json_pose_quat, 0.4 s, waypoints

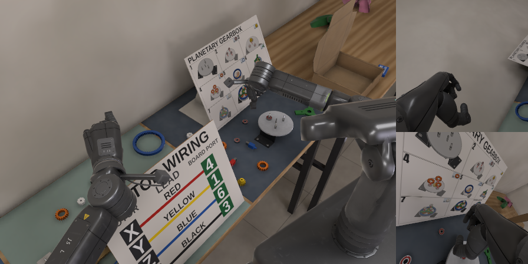R 628 -351 109, -5 -8 -100, 86 -51 0, 19, tips 17 23 106, 17 71 108, 6 44 74, -10 40 66, -21 39 60. L 518 204 345, 73 -15 -67, -62 27 -74, 19, tips 16 -23 106, 17 -71 108, 6 -43 74, -10 -40 66, -21 -39 60. Base. Camera -81 345 958, 58 -38 -72, -55 -84 0
{"right": {"position": [0.628, -0.351, 0.109], "rotation": [0.022, 0.867, 0.496, -0.041], "gripper": 0.019, "thumb": [0.017, 0.023, 0.106], "index": [0.017, 0.071, 0.108], "middle": [0.006, 0.044, 0.074], "ring": [-0.010, 0.040, 0.066], "little": [-0.021, 0.039, 0.060]}, "left": {"position": [0.518, 0.204, 0.345], "rotation": [0.278, -0.526, 0.747, -0.297], "gripper": 0.019, "thumb": [0.016, -0.023, 0.106], "index": [0.017, -0.071, 0.108], "middle": [0.006, -0.043, 0.074], "ring": [-0.010, -0.040, 0.066], "little": [-0.021, -0.039, 0.060]}, "base": [0.000, 0.000, 0.000]}

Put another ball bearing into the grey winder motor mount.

{"right": {"position": [0.638, -0.344, 0.032], "rotation": [-0.001, 0.868, 0.497, -0.001], "thumb": [0.017, 0.024, 0.106], "middle": [0.006, 0.044, 0.075], "ring": [-0.010, 0.041, 0.065]}, "left": {"thumb": [0.017, -0.022, 0.107], "middle": [0.006, -0.043, 0.075]}}
